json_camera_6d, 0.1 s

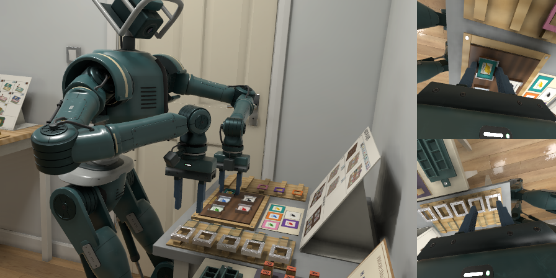R -47 158 970, -7 97 21, -96 -13 27, 43. L 70 167 1334, -6 97 22, 95 12 -28, 43. Base. Camera 1282, 6 -97 -22
{"right": {"position": [-0.047, 0.158, 0.970], "rotation": [-0.287, 0.186, -0.940, -0.956, -0.126, 0.267], "gripper": 0.043}, "left": {"position": [0.070, 0.167, 1.334], "rotation": [0.299, -0.193, 0.935, 0.952, 0.118, -0.281], "gripper": 0.043}, "base": [0.000, 0.000, 0.000]}

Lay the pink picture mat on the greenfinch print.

{"right": {"position": [-0.047, 0.158, 0.970], "rotation": [-0.287, 0.186, -0.940, -0.956, -0.126, 0.267], "gripper": 0.043}, "left": {"position": [0.070, 0.160, 1.333], "rotation": [0.299, -0.193, 0.935, 0.952, 0.119, -0.281], "gripper": 0.048}, "base": [0.000, 0.000, 0.000]}
